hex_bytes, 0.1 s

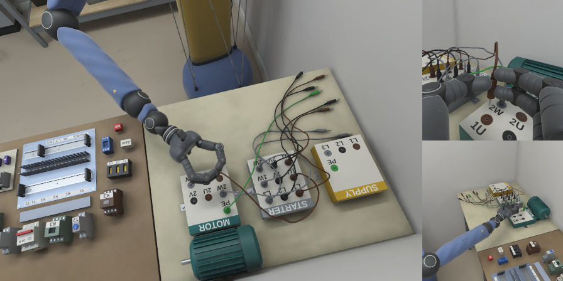R -42 715 201, 76 4 -65, -65 -4 -76, 2, tips 0 -13 158, 15 11 160, -15 13 160. Camera 846, -8 92 39, 100 9 0

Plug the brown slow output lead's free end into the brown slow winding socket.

7C08067FB800800800FFF800800800800800800800800800
